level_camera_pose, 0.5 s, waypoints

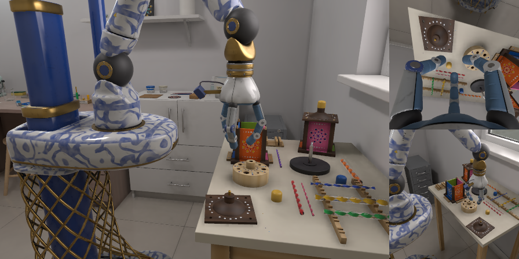R 100 211 624, 0 100 1, 47 -1 88, 38, tips 0 -27 147, 24 13 147, -24 14 147. Base. Camera 363, 0 28 96, 100 2 0
R525553406500600501547499588038t500500500i500500500m500500500 B500500500

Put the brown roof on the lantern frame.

R520572392501600500555500583039i499500500m499500500
